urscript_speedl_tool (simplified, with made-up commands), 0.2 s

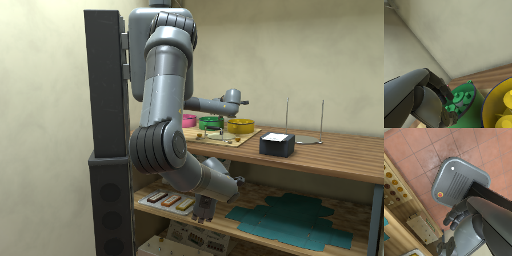R 47 493 1035, 0 36 93, -24 91 -34, 35, tips 17 21 124, 26 72 125, 6 73 124, -15 73 121. L 137 306 1738, -19 86 47, 32 51 -80, 22, tips 17 -28 123, 25 -65 124, 6 -67 124, -14 -66 121. Base. Camera 1244, 0 21 98, 100 1 0

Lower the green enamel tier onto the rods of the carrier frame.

right: speedl(in_tool([0.000, 0.000, 0.000, 0.00, 0.00, 0.00]), a=5)
right: rq_move(163)
right: set_thumb([0.000, 0.000, 0.000])
right: set_index([0.000, 0.000, 0.000])
right: set_middle([0.000, 0.000, 0.000])
right: set_ring([0.000, 0.000, 0.000])
left: speedl(in_tool([0.000, 0.004, 0.006, 0.00, -0.01, -0.02]), a=5)
left: rq_move(200)
left: set_thumb([0.000, 0.007, 0.003])
left: set_index([0.000, 0.000, 0.000])
left: set_middle([0.000, 0.010, -0.003])
left: set_ring([0.000, 0.000, 0.000])
set_base([0.000, 0.000, 0.00])
